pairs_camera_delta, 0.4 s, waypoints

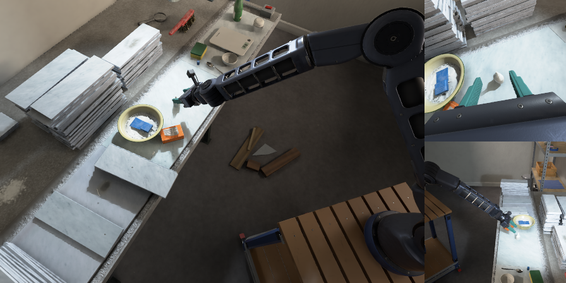R -138 -198 972, -64 -11 76, 60 -68 41, 60. Camera 880, 7 -47 -88

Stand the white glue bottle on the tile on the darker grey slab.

position x=-28 y=+14 z=+74 grip=-6
